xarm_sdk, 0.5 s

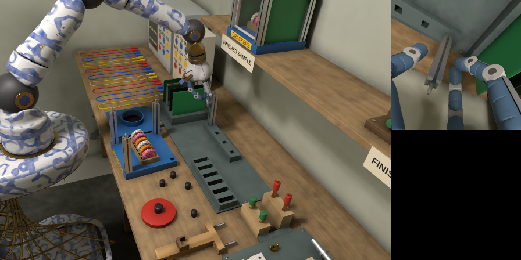R 641 21 144, 22 -1 -98, -1 100 -1, 27, tips 0 -49 147, 7 3 146, -7 3 146. Base. Camera 168 -888 737, 36 72 -59, 91 -40 7
arm.set_servo_cartesian([641.0, 21.5, 143.6, -179.5, 12.8, -179.3])
arm.set_gripper_position(160)
arm.move_thumb(0.0, -49.1, 147.1)
arm.move_index(6.8, 2.9, 146.4)
arm.move_middle(-7.0, 3.0, 146.3)
base.move(0.0, 0.0, 0.0)

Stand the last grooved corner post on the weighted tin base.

arm.set_servo_cartesian([661.6, 21.1, 122.8, -179.6, 13.0, -179.3])
arm.set_gripper_position(45)
arm.move_thumb(0.0, -41.8, 146.6)
arm.move_index(4.6, 2.3, 146.0)
arm.move_middle(-3.0, 2.0, 146.3)
base.move(0.1, -0.1, 0.0)
